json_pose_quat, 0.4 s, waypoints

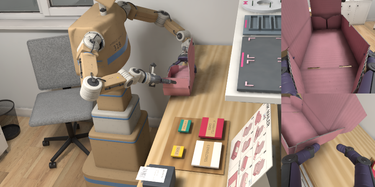R 430 -179 124, 69 56 -46, 73 -58 37, 35, tips 0 -26 146, 0 26 147. L 439 97 43, 1 -96 -29, -100 -1 0, 126, tips 0 82 141, 0 -78 143. Base. Camera 846 -1853 1140, -29 80 -53, 96 27 -11
{"right": {"position": [0.430, -0.179, 0.124], "rotation": [0.066, -0.724, -0.454, -0.515], "gripper": 0.035, "thumb": [0.000, -0.026, 0.146], "index": [0.000, 0.026, 0.147]}, "left": {"position": [0.439, 0.097, 0.043], "rotation": [0.419, 0.571, -0.565, 0.423], "gripper": 0.126, "thumb": [0.000, 0.082, 0.141], "index": [0.000, -0.078, 0.143]}, "base": [0.000, 0.000, 0.000]}

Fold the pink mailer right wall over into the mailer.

{"right": {"position": [0.470, -0.118, 0.119], "rotation": [0.034, -0.778, -0.352, -0.520], "gripper": 0.036}, "left": {"position": [0.438, 0.097, 0.042], "rotation": [0.420, 0.570, -0.566, 0.422], "thumb": [0.000, 0.073, 0.145], "index": [0.000, -0.064, 0.148]}}
